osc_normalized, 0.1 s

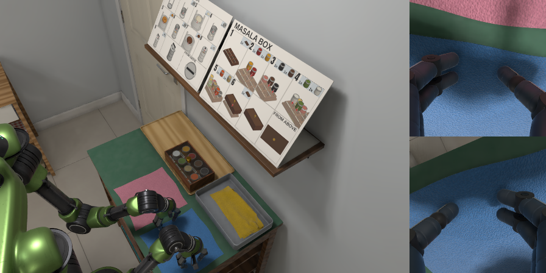R 485 -240 35, -2 0 -100, -97 26 2, 42, tips 0 -30 146, 12 29 147, -12 28 146. L 486 -38 34, -2 0 -100, 100 3 -2, 42, tips 0 30 146, 12 -29 147, -12 -29 146. Base. Camera 226 -738 1343, 38 58 -72, 84 -55 0

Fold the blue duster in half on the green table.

[0.000, -0.001, -0.012, 0.000, 0.000, 0.000, 0.34, 0.000, 0.000, 0.000, 0.000, 0.000, 0.000, 0.000, 0.000, 0.000, -0.002, 0.001, -0.012, 0.000, 0.000, 0.000, 0.33, 0.000, 0.000, 0.000, 0.000, 0.000, 0.000, 0.000, 0.000, 0.000, 0.000, 0.000, 0.000]
